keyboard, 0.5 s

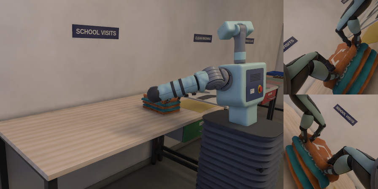R 278 427 1712, -42 88 23, -77 -47 42, 3, tips 10 27 106, 17 41 105, 1 43 107. L 199 428 1642, -18 88 44, 34 48 -81, 2, tips 16 -26 106, 19 -41 105, 7 -40 106. Base. Camera 1336, 1 24 97, 100 -5 0

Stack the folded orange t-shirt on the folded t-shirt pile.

R> d1 r4 s1 z38 thumb -2 -40 8 index 1 37 5 middle -1 32 3 L> d1 r5 s1 z38 thumb -2 37 8 index 1 -36 5 middle -1 -31 3
